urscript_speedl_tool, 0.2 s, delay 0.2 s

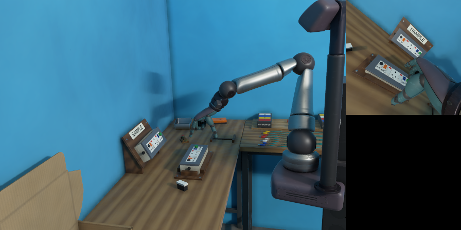R 102 517 1436, 0 100 0, -96 0 27, 72, tips 15 -12 123, 15 105 124, 7 44 74, -10 40 66, -21 40 59. Base. Camera 1465, -2 28 96, 100 7 0

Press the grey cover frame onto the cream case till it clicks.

speedl(in_tool([-0.005, -0.036, -0.021, 0.00, 0.00, 0.00]), a=5)
rq_move(64)
set_thumb([0.000, 0.000, 0.000])
set_index([0.000, 0.000, 0.000])
set_middle([0.000, 0.000, 0.000])
set_ring([0.000, 0.000, 0.000])
set_little([0.000, 0.000, 0.000])
set_base([0.000, 0.000, 0.00])
